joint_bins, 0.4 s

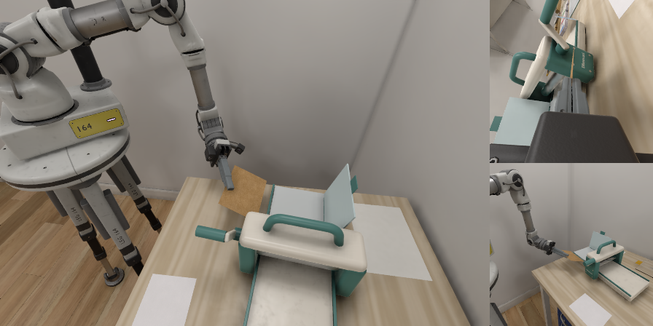R joints -68 72 -1 102 90 -76 63, 410 307 101, 92 -34 -21, -31 -26 -91, 0. Torso joints 350. Camera 782 88 550, -61 45 -65, 60 80 -1

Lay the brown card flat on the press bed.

143 144 125 63 129 136 77 0 128
